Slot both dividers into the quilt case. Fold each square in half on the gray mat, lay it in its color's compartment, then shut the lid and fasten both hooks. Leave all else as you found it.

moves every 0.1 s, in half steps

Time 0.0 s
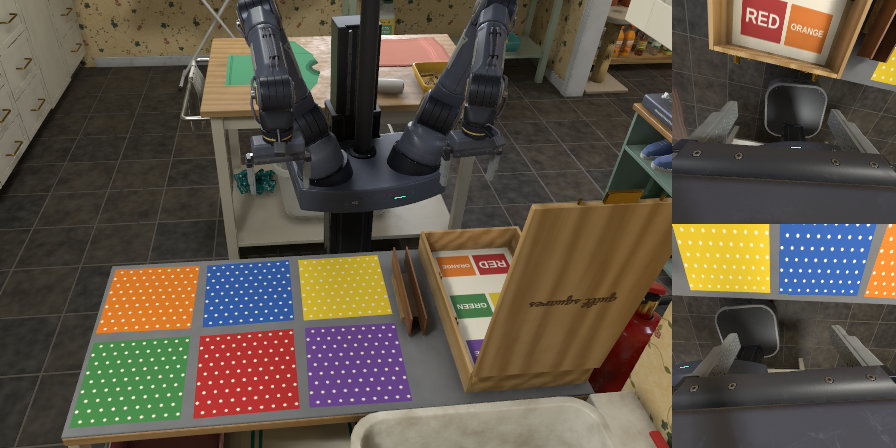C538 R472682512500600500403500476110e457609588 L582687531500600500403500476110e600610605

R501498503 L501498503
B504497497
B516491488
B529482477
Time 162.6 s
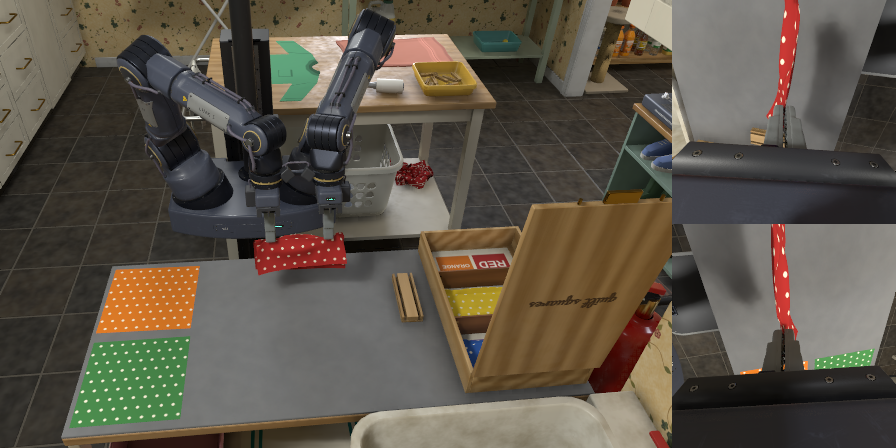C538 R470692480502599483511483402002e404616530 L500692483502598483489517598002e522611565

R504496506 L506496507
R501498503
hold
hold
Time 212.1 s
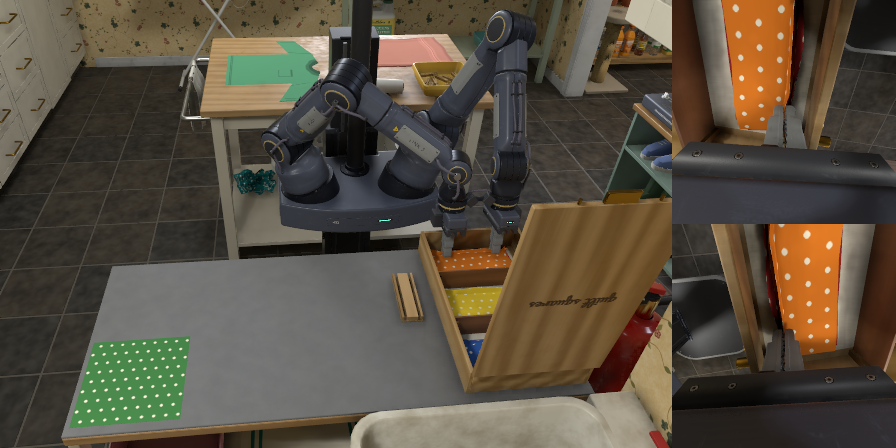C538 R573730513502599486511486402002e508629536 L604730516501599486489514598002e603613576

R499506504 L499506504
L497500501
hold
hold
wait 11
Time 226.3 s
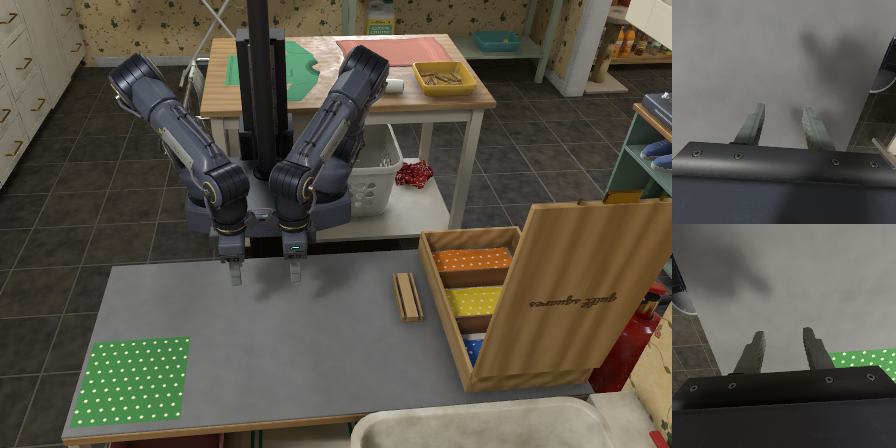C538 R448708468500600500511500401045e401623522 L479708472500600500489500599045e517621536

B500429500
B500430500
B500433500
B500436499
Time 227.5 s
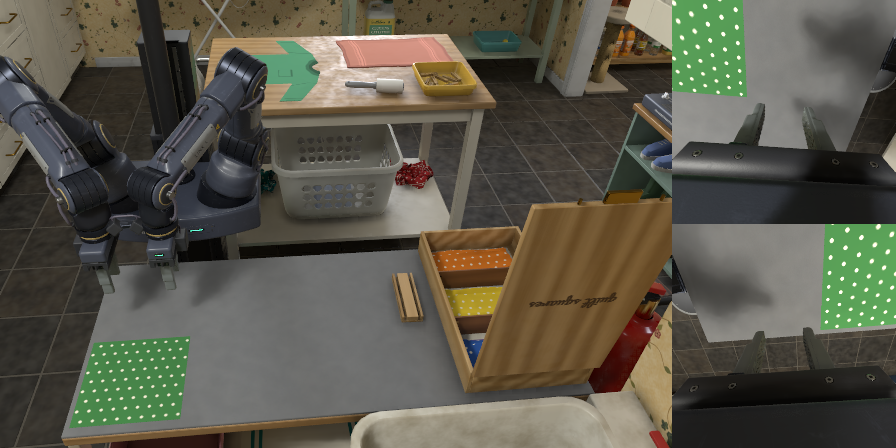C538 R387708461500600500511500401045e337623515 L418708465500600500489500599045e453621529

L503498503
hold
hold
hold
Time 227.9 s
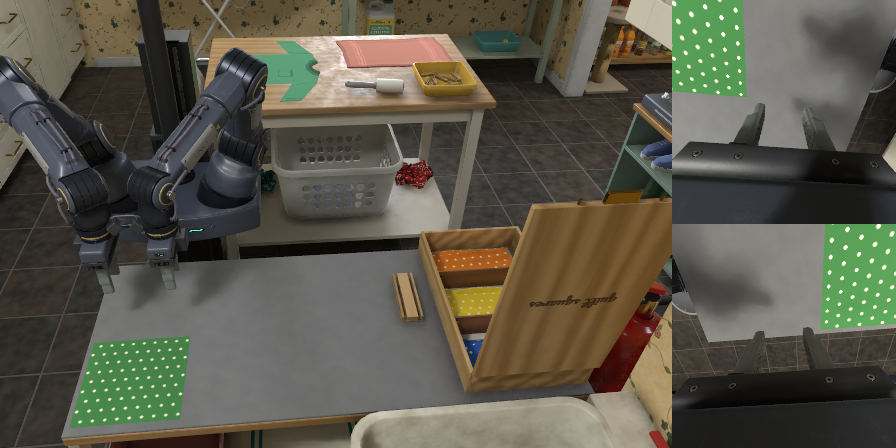C538 R387708461500600500511500401045e336623515 L418708465500600500489500599045e453621529

R499502491 L501502492
R502506479 L502506479
R504510463 L504510463
R504512450 L502514449
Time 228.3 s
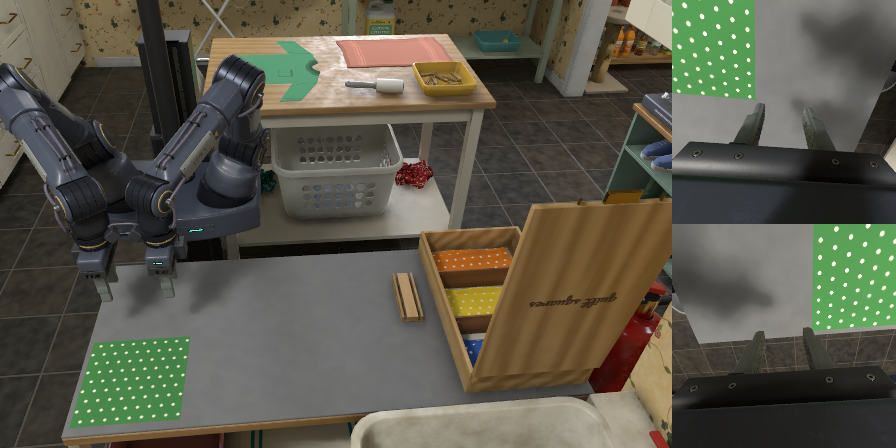C538 R387710455500600500511500401045e338625512 L418710459500600500489500599045e452624526

R503516441 L503516441
R503518437 L505518438
R503518435 L505518436
R503518435 L503518435
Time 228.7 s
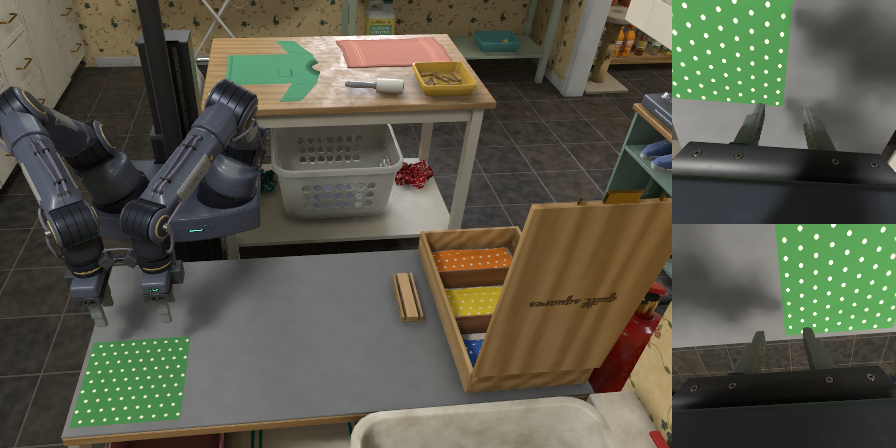C538 R388714442500600500511500401045e342634504 L419714445500600501489499599045e448633516

R503518435 L503518435
R504518433 L504520433
R503518435 L504520433
R505522438 L503520437
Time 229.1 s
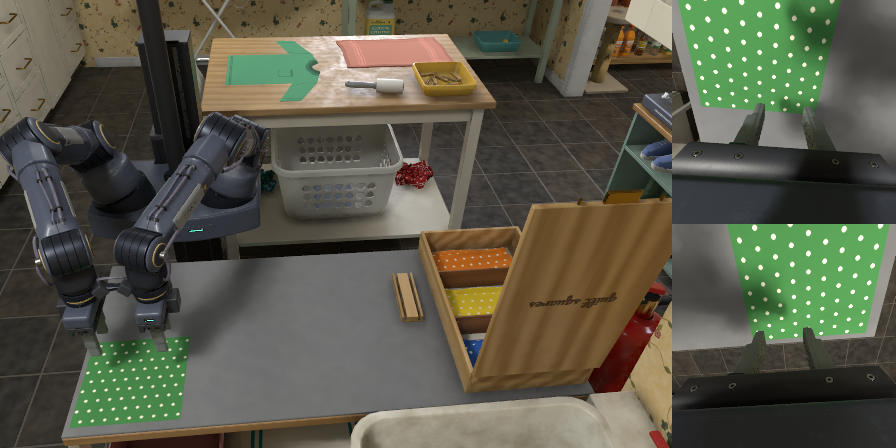C538 R389718427500600501511501401045e349646495 L420718430500600501489499599045e443646506

R504532444 L502530445
R503542452 L503542454
R502550473 L502552473
R501552492 L502552490
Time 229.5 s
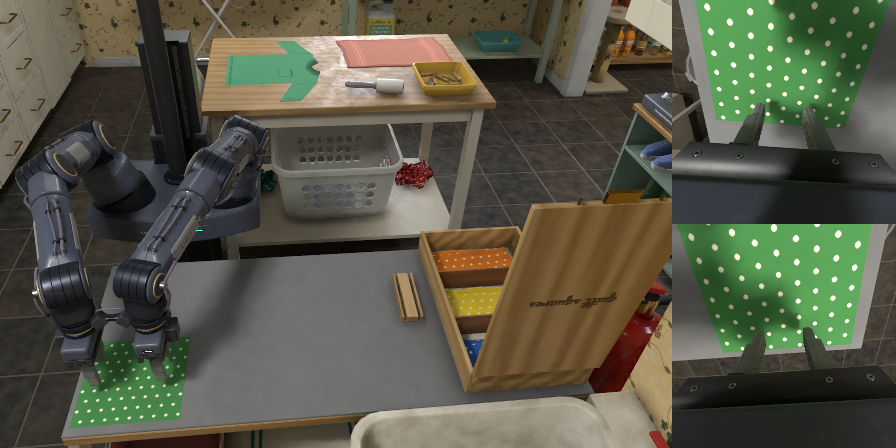C538 R390728418500600501511501401045e356660489 L420728422500600501489499599045e438663498

R499542502 L500540500
R499526504 L500528504
R499512502 L500514504
hold
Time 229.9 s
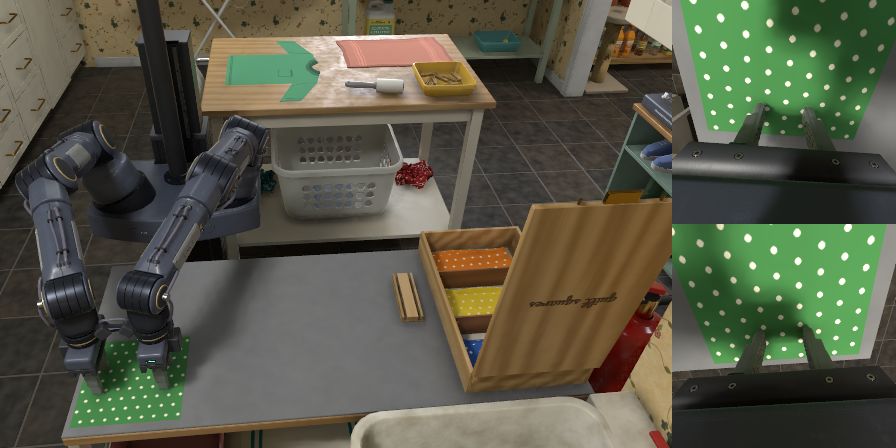C538 R389733418500600500511500401045e356663489 L420733422500600501489500599045e438665498

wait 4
R500498504 L499498504
hold
L499498504
hold
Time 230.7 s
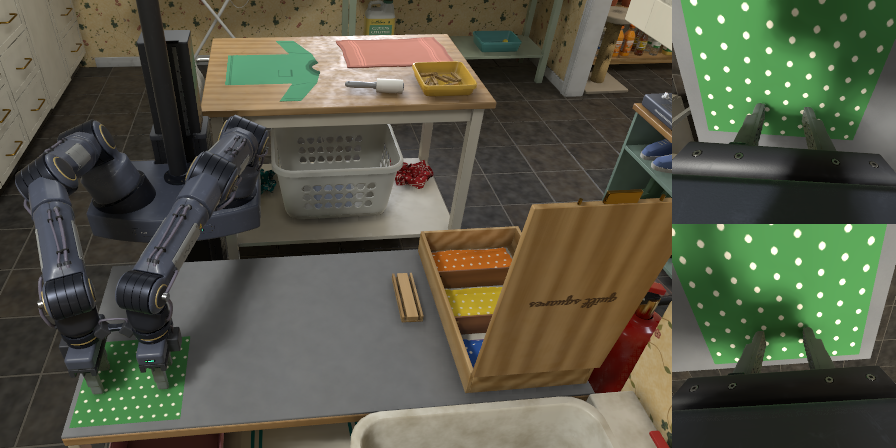C538 R390733418500600500511500401045e356662489 L420733422500600500489500599045e438665498

hold
L500500504
R499502504 L500504504
R499504504 L501506503
R499504502 L501506503
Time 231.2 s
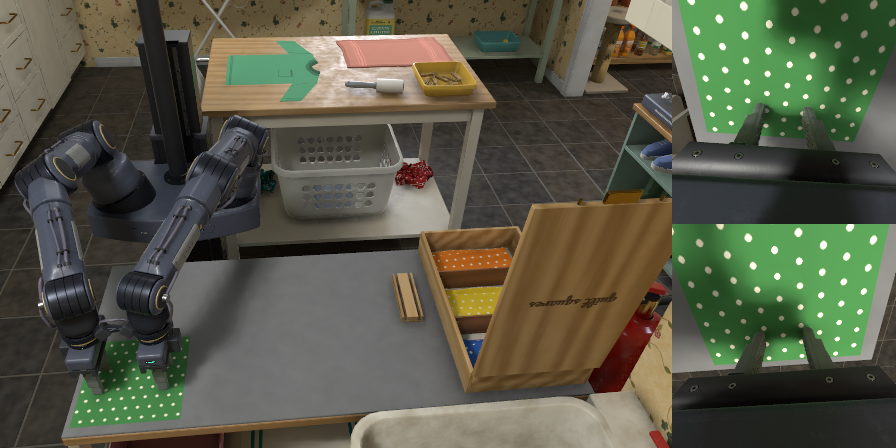C538 R389734419500600500511500401045e356662489 L420734422500600500489500599045e438665498

R501504503 L501506503
R501506503
R501508503500500500497 L501506503500500500497
hold
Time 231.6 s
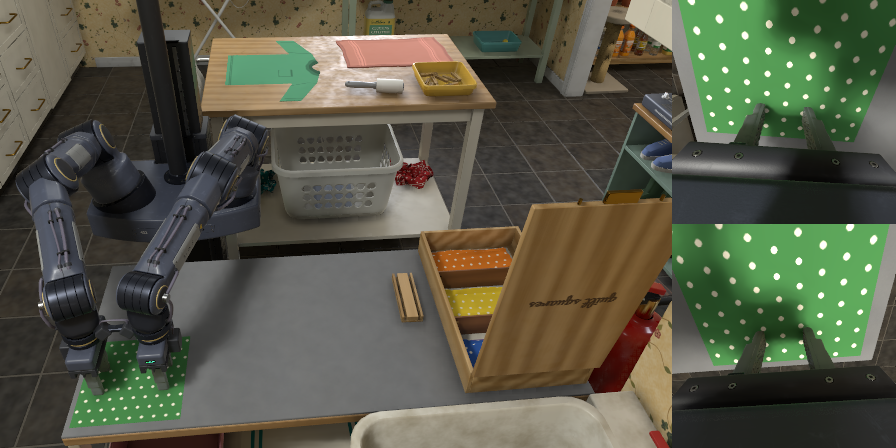C538 R389734418500600500511500401044e356663488 L420734422500600500489500599045e438665498

L501508503500500500496
hold
R499506502
L499506502
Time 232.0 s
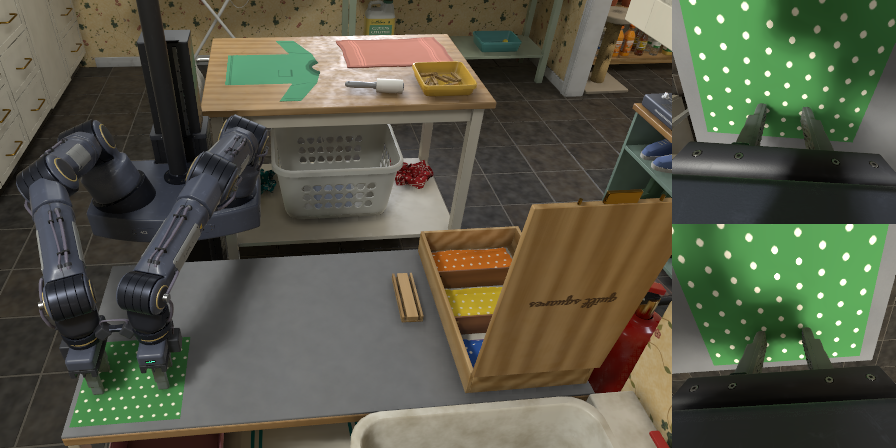C538 R389734418500600500511500401043e356663488 L420734422500600500489500599042e438665498

R499506502500500500494 L501506503500500500495
hold
hold
R500504504
R500504504500500500495 L501506503500500500495
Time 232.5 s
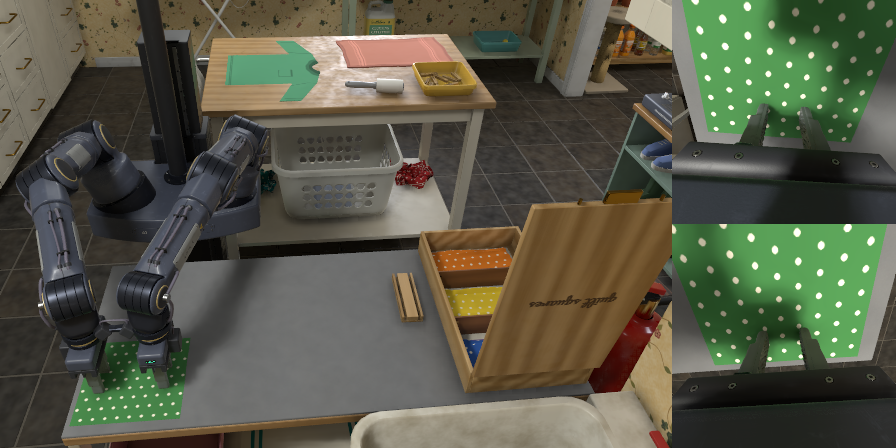C538 R389734418500600500511500401037e356663488 L420734422500600500489500599037e438665498

hold
R499506502
hold
R499506502500500500495 L501506503500500500495
hold
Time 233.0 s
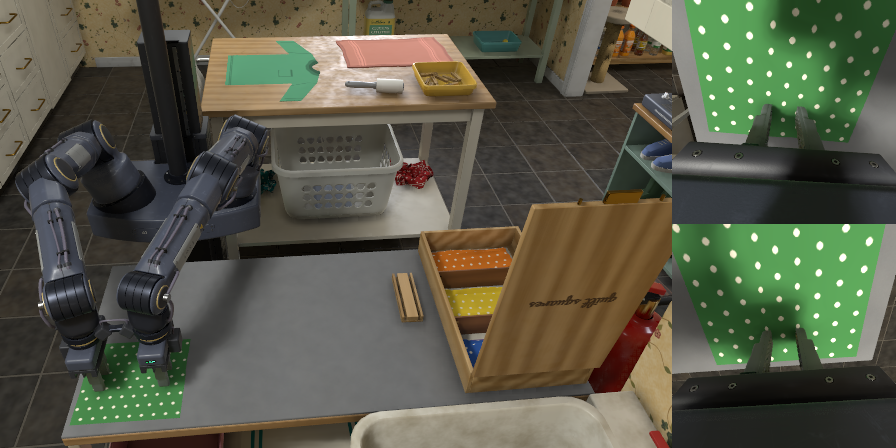C538 R389734418500600500511500401028e356663488 L420734422500600500489500599028e438665498

hold
hold
R499506502500500500496 L501506503501500498495
hold
hold
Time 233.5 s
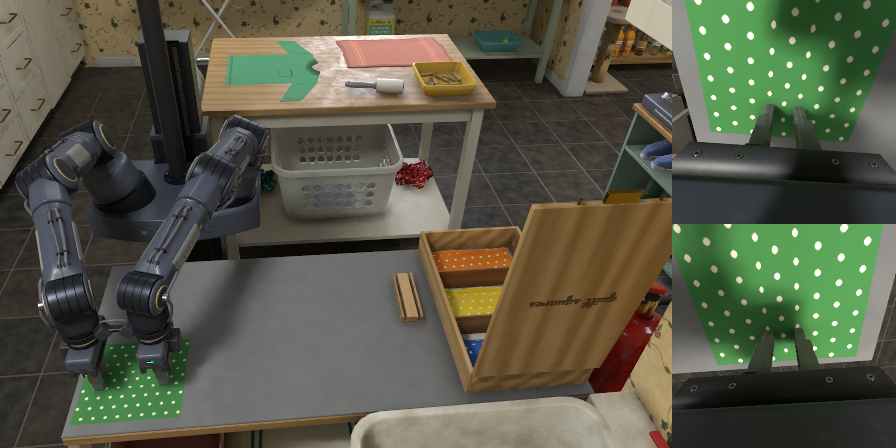C538 R389734418500600500511500401025e356663488 L420734422500600500489500599024e438665498

hold
R499506504500500500494 L500506504500500500496
hold
hold
